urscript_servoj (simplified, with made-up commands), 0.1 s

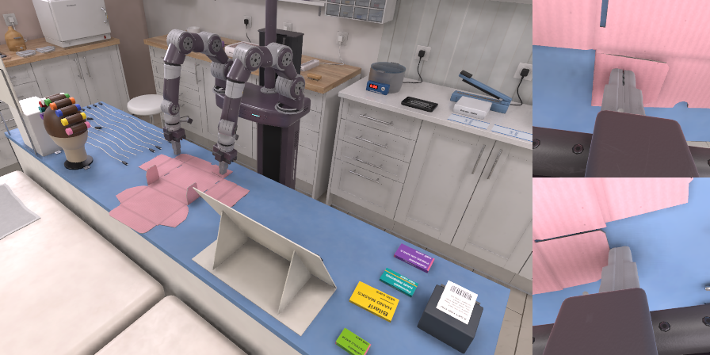R joints 3 34 31 101 1 15 -4, 405 -205 19, -1 1 -100, 1 -100 -1, 0. L joints -12 31 38 95 36 16 -21, 405 76 18, 1 -17 -99, 1 -99 17, 0. Torso joints 705. Base. Camera 1353 941 860, -68 -46 -57, -57 82 2
right: servoj([0.0499, 0.5915, 0.5390, 1.7637, 0.0208, 0.2535, -0.0783])
right: rq_move(255)
left: servoj([-0.2172, 0.5411, 0.6589, 1.6626, 0.6196, 0.2820, -0.3721])
left: rq_move(254)
set_torso([0.705])
set_base([0.000, 0.000, 0.0000])

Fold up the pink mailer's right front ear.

right: servoj([0.0419, 0.6073, 0.5422, 1.7527, 0.0053, 0.2453, -0.0547])
left: servoj([-0.2189, 0.5501, 0.6729, 1.6459, 0.6392, 0.2780, -0.3898])
left: rq_move(241)
set_base([0.000, 0.000, -0.0003])
